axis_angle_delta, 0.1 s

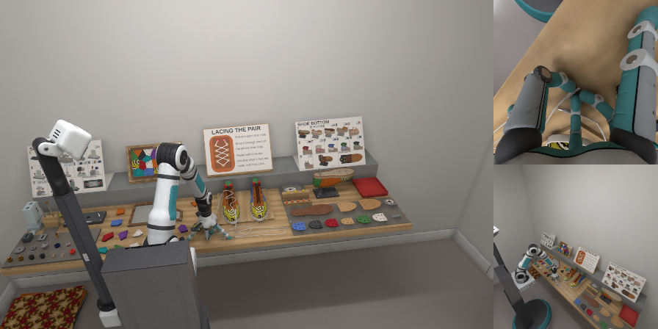R 431 -153 0, -1 -1 -100, 99 -12 -1, 13, tips 0 -15 133, 108 -35 133, 8 11 132, -9 12 132, -109 -36 132. Base. Camera -833 -279 1203, 85 -6 -53, -10 -99 -5

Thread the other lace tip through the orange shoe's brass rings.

position: 0.0 -0.1 0.7; rotation: -0.43 -0.31 -0.85 0.9; gripper: 1.3; thumb: 0.0 0.0 0.0; index: 0.5 -0.2 -0.5; middle: 0.0 0.0 0.0; ring: 0.0 0.0 0.0; little: -0.4 -0.1 -0.4
base: 0.0 0.0 0.0
